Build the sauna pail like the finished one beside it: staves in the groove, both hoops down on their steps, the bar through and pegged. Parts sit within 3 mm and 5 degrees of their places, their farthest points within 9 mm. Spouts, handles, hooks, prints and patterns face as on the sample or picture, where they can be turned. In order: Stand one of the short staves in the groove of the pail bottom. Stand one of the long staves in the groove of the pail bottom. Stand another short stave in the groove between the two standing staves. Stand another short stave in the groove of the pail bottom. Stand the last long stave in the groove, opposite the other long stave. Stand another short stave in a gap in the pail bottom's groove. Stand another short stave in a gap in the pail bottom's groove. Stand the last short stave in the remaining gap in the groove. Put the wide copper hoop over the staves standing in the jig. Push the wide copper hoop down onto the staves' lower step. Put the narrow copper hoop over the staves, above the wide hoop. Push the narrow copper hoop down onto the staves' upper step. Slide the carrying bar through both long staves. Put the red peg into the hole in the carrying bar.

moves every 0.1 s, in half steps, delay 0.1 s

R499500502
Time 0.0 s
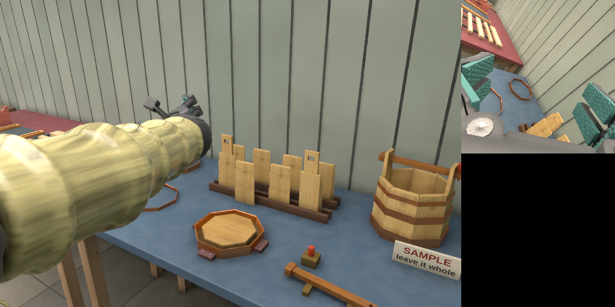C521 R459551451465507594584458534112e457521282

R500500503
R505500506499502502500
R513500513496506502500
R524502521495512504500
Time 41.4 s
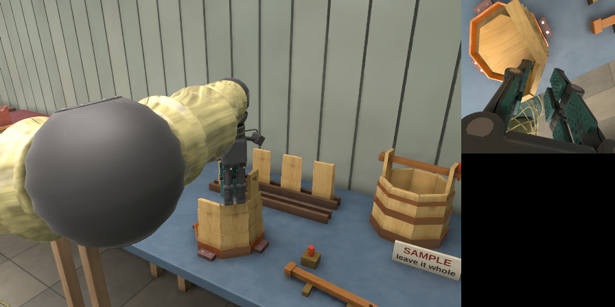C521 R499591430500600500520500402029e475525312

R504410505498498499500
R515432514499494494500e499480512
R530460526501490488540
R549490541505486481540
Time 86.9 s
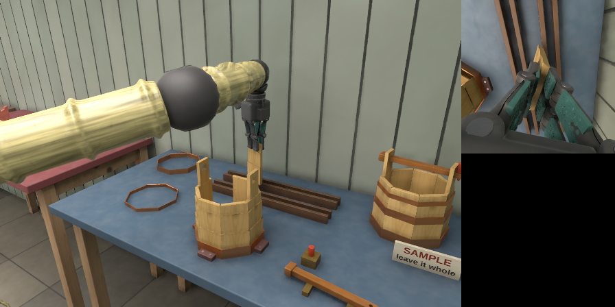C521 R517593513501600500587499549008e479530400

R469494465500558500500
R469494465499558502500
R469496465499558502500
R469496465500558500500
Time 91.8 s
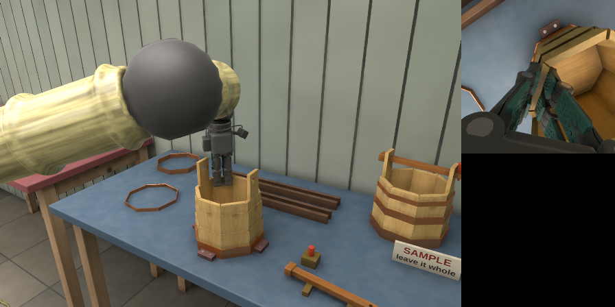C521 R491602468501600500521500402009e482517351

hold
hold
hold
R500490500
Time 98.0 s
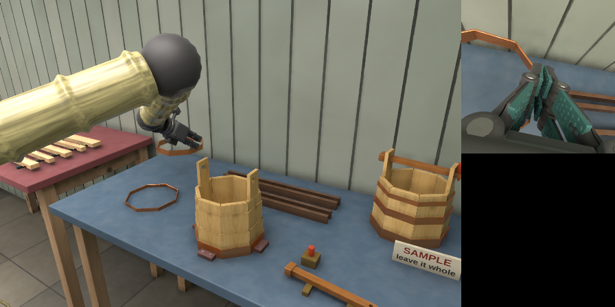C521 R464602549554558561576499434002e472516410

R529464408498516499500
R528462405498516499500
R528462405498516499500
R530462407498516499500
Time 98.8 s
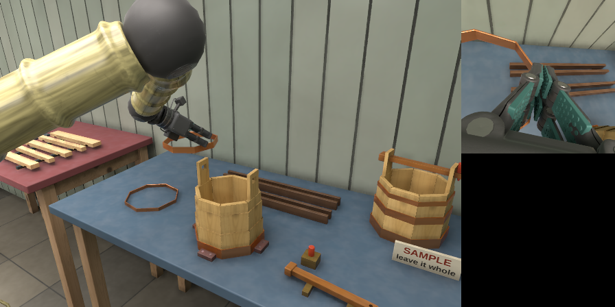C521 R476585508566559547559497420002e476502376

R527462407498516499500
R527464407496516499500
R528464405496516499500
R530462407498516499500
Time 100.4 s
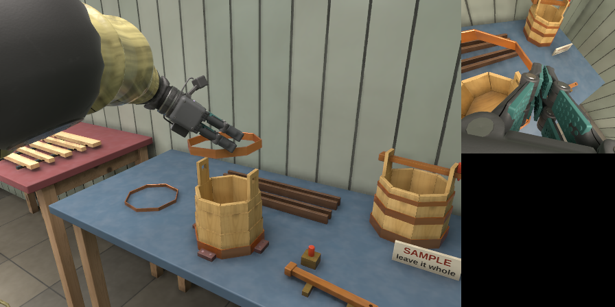C521 R499561429580559512521492403002e465503305

R498518499
hold
hold
hold
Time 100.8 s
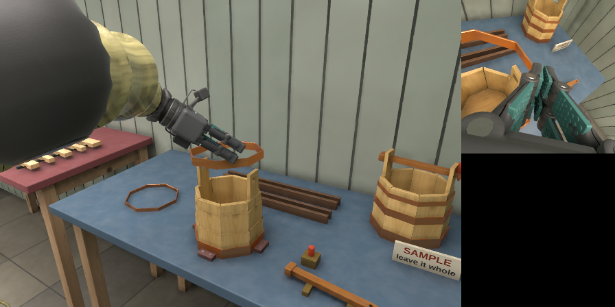C521 R500566428580559511520492402002e466504306

R500512500498500499500
R500526500496500499500
R499540502496498499500
R498548503
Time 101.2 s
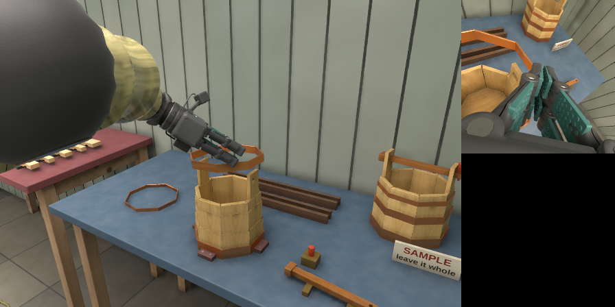C521 R500567428580559510520490402002e466505307

R499550502
R499552502
R497552500
R499548502
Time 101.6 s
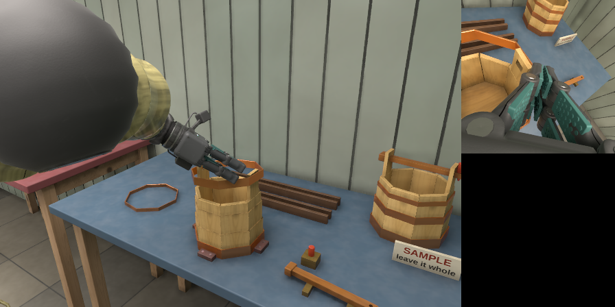C521 R500580429580559510520489403002e469508310

R499544502
R499536502
R497526500
R498516499
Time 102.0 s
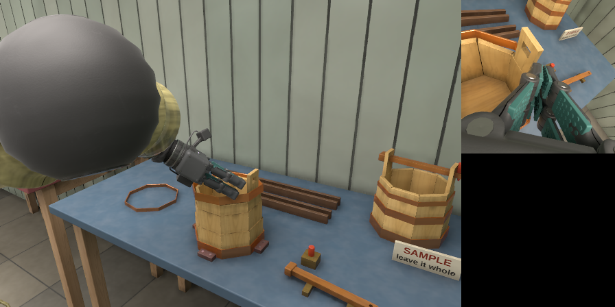C521 R500590429580559510521489403002e472511313

hold
hold
R499500502
hold
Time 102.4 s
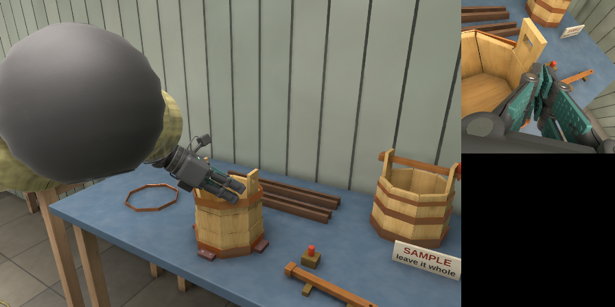C521 R500592429580559510521489403002e472512313

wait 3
R500498500
hold
R500500500498500499512
hold
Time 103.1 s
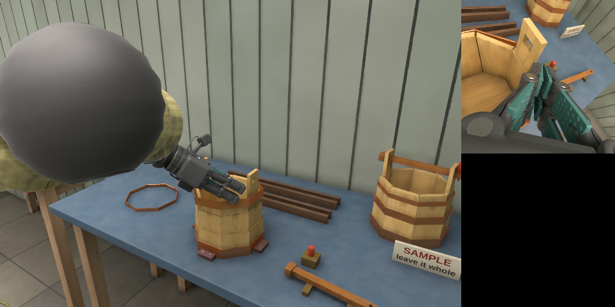C521 R500592429580558510521489403002e472512313

hold
hold
hold
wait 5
R500498497
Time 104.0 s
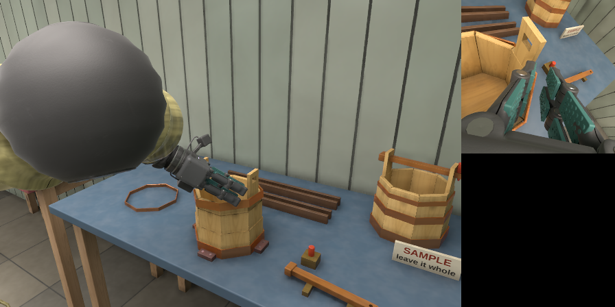C521 R500592429581558510521488403018e472512314

R501498493
R499498492
R498498493
R498500496
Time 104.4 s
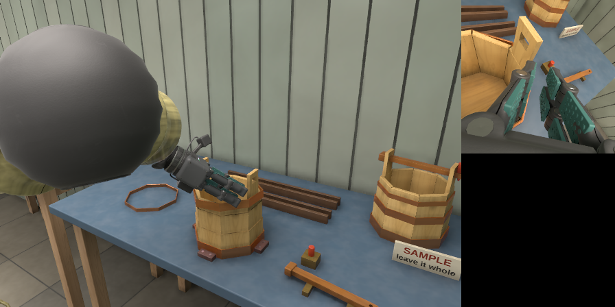C521 R500592427581558510521488403018e472513312

hold
hold
hold
R500484500502498501500
R500470500500492503503
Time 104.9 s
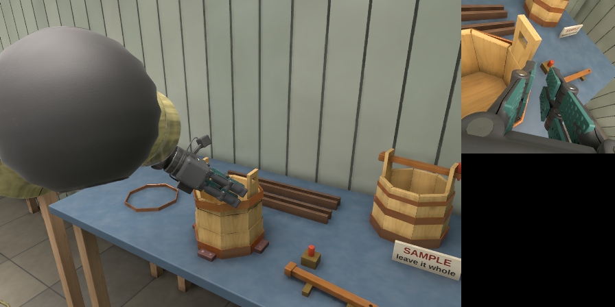C521 R500592427581558510521488403018e472513312

R497472498497478510500
R496484495495464516500
R498496493492454519500
R499506492491448521500
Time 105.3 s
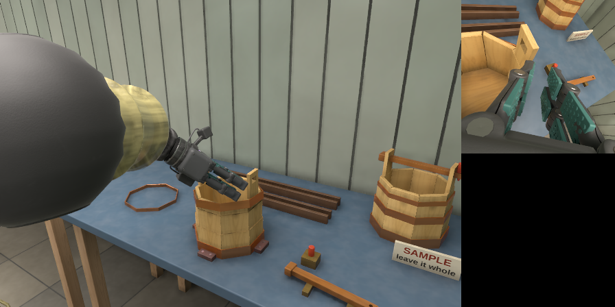C521 R499587426576563518532488406021e467514300

R499508494490444523500e463548420
R498508493487444523500e471542439
R498508493484444521500e480524461
R498508493484444518500e488510480
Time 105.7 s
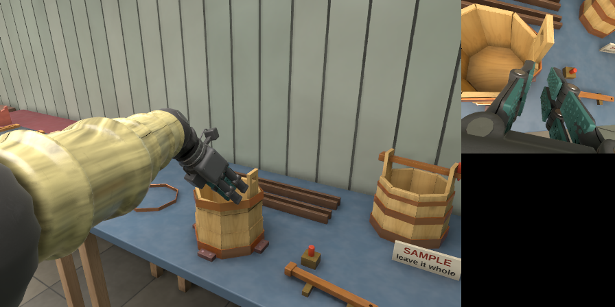C521 R499589425553576538568490427021e459523284

R496510492482444516500
R497510490481446515500
R497510490479446514500
R497510490476446512500
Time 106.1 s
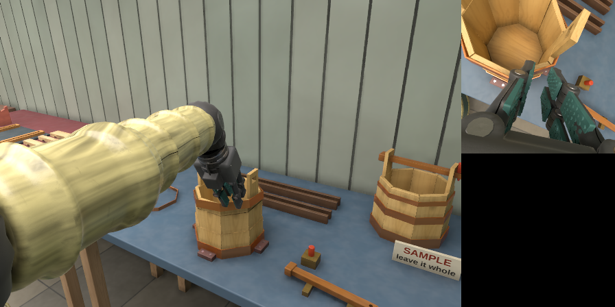C521 R499591423524587544592493463021e458524282

R497508490475448509500
R497506490477450507500
R499506492482460504500
R499504494486474502500
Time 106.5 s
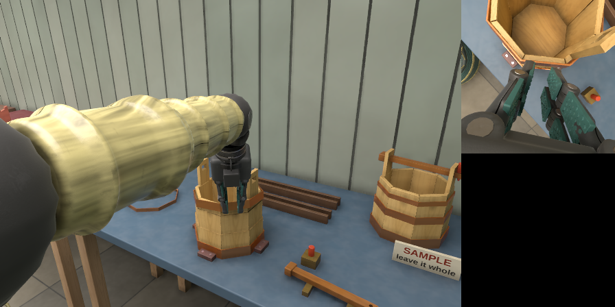C521 R498593420499595531600499507021e462519289

R500502497492488501500
hold
hold
hold
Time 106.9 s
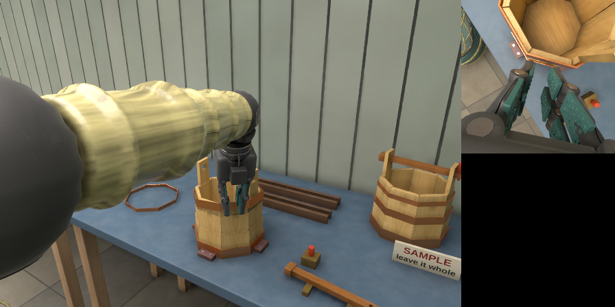C521 R499594419494597524598501519021e464517293

R498500503
R497504508
R497504510501498498500
R497504510
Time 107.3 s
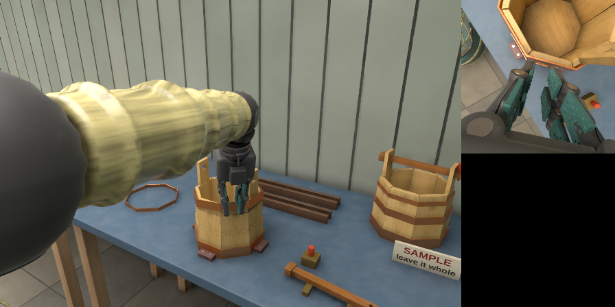C521 R498594420495597524598501519021e464516294

R497506508
R499510504498500499500
R500510500
R500510497
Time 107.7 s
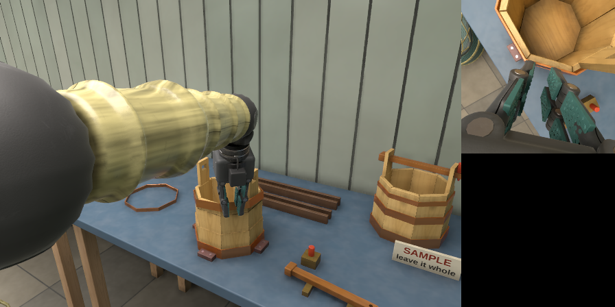C521 R498596421495597524598500520021e465516295

R498510496
R500510497
R500510500
R500510500
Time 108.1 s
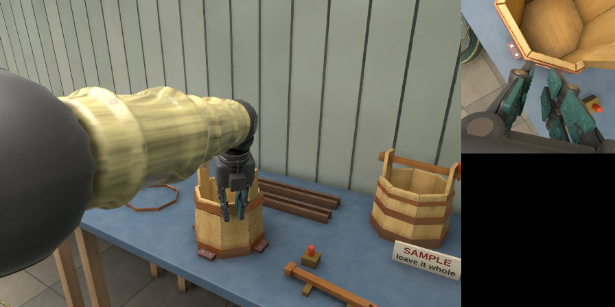C521 R498598420495597524598500520021e465517295

R500508500
R498508499
R498510499
R500510500
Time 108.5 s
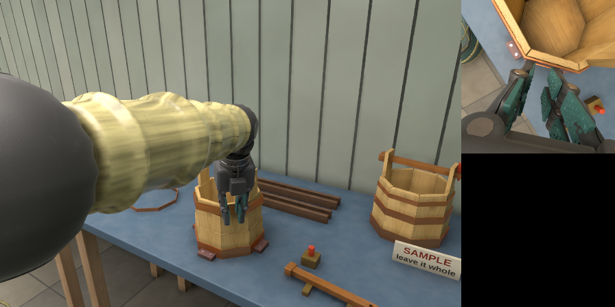C521 R498601420495597524598500520021e465517295

R500510500
R499510502
R497510500
R497510500
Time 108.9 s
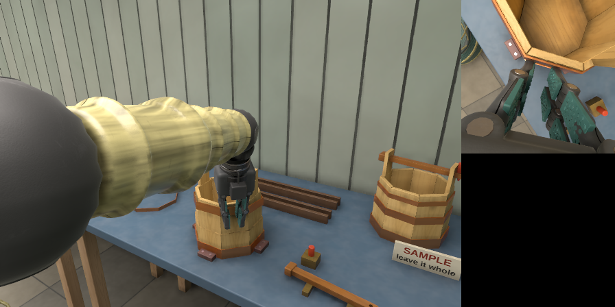C521 R498603420495597524598500520021e465518295

R500512500
R500512500
R499508502
hold
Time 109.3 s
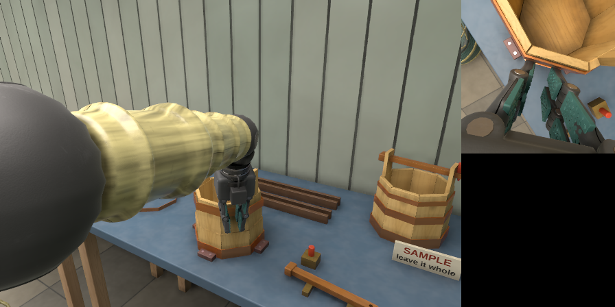C521 R499606420495597524598500520021e466519295

R499500502
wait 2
R499490492500502500500
R494482482500508500500
R482476478500518500500
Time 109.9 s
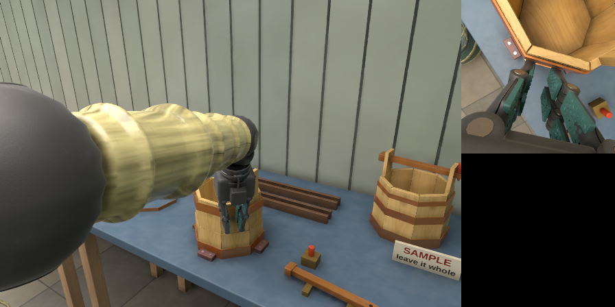C521 R499605419496597524598500519021e465519295

R470472479500528500500
R459472491498540499500
R449476503498550499500
R445482513499554502500
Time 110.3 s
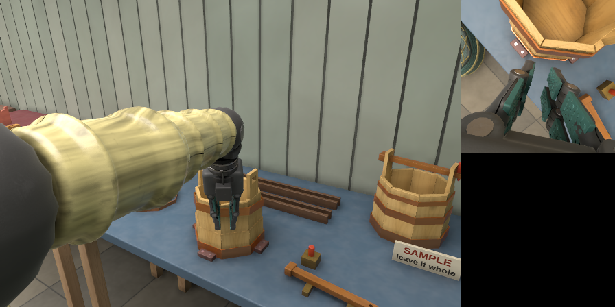C521 R494600415500597525600500503021e461519288

R448486518499554502500e500476513
R458492525497550500500
R470498532500542500500
R481502534500530500500
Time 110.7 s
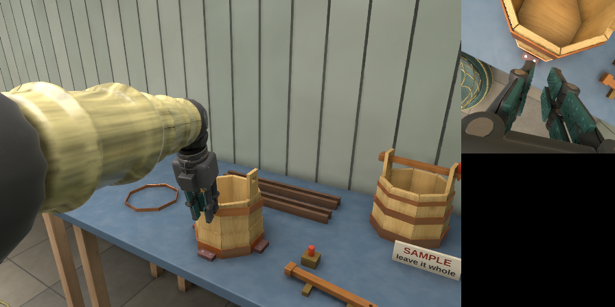C521 R482597419510597521591499459021e461513291

R489504524499518502500
R496504512500510500500
hold
hold
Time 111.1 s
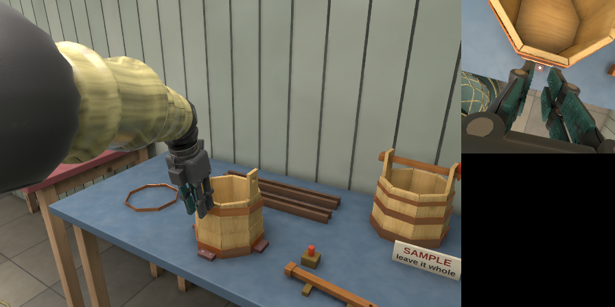C521 R479598424514597519583499445021e463507298

hold
R502504507
R504510511502500501500
R504512508
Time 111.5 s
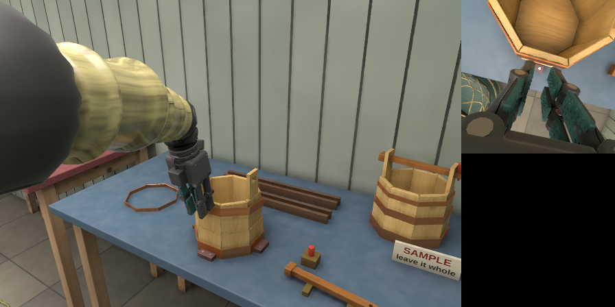C521 R479598424514597520583499445021e463507299

R502510501
R498510499
R497510500
R497512500
